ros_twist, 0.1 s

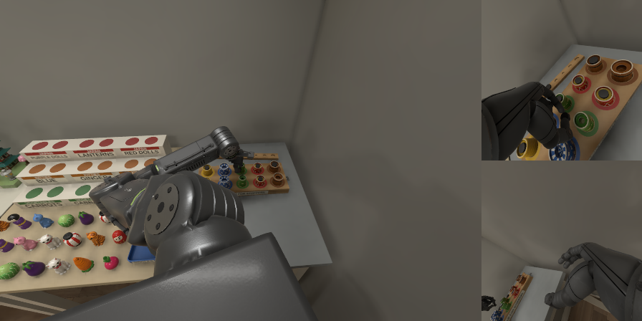R 308 -3 148, -8 99 -14, 97 4 -25, 55, tips 12 6 104, 20 73 106, 6 73 105, -9 34 55, -18 32 50. L 251 543 104, 1 -16 -99, -54 -83 13, 6, tips 14 -25 91, 16 -48 92, 6 -38 52, -9 -35 47, -18 -35 43. Base. Head 69 44. Camera 80 78 627, 26 67 -69, 93 -36 0

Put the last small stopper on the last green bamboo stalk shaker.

right_twist: {linear: {x: 0.000, y: 0.000, z: 0.000}, angular: {x: 0.00, y: 0.00, z: 0.00}}
right_gripper: {position: 0.055}
right_thumb: {thumb_x: 0.000, thumb_y: 0.000, thumb_z: 0.000}
right_index: {index_x: 0.000, index_y: 0.000, index_z: 0.000}
right_middle: {middle_x: 0.000, middle_y: 0.000, middle_z: 0.000}
right_ring: {ring_x: 0.000, ring_y: 0.000, ring_z: 0.000}
right_little: {little_x: 0.000, little_y: 0.000, little_z: 0.000}
left_twist: {linear: {x: -0.003, y: -0.014, z: -0.008}, angular: {x: 0.00, y: 0.00, z: 0.00}}
left_gripper: {position: 0.000}
left_thumb: {thumb_x: 0.000, thumb_y: 0.000, thumb_z: 0.000}
left_index: {index_x: 0.000, index_y: 0.000, index_z: 0.000}
left_middle: {middle_x: 0.000, middle_y: 0.000, middle_z: 0.000}
left_ring: {ring_x: 0.000, ring_y: 0.000, ring_z: 0.000}
left_little: {little_x: 0.000, little_y: 0.000, little_z: 0.000}
cmd_vel: {linear: {x: 0.000, y: 0.000}, angular: {z: 0.00}}
head: {pan: 0.00, tilt: 0.00}
